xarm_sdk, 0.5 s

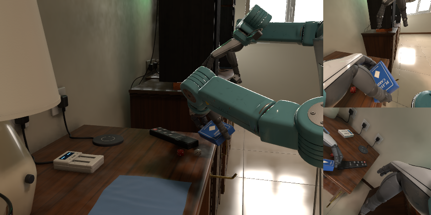R 470 -55 188, 0 0 -100, 100 0 0, 96, tips 15 -12 123, 21 106 124, 4 106 125. L 469 140 70, -43 -37 -83, -66 75 0, 87, tips 15 4 124, 21 -97 125, 4 -98 125. Camera 399 985 336, 25 -94 -23, -97 -26 -1
right.set_servo_cartesian([469.7, -54.7, 188.5, -180.0, 0.0, 89.9])
right.set_gripper_position(850)
right.move_thumb(15.0, -12.0, 123.1)
right.move_index(21.2, 105.6, 124.3)
right.move_middle(4.0, 106.3, 125.3)
left.set_servo_cartesian([468.6, 139.7, 70.0, -179.9, -34.4, -139.0])
left.set_gripper_position(770)
left.move_thumb(15.4, 4.3, 124.4)
left.move_index(21.4, -97.4, 125.4)
left.move_middle(4.2, -98.0, 125.1)

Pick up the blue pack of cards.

right.set_servo_cartesian([469.6, -54.7, 188.5, -180.0, 0.0, 90.0])
left.set_servo_cartesian([467.3, 139.9, 51.9, -180.1, -34.8, -139.7])
left.set_gripper_position(637)
left.move_thumb(16.2, -19.5, 126.0)
left.move_index(21.0, -81.0, 127.2)
left.move_middle(4.2, -89.5, 125.1)
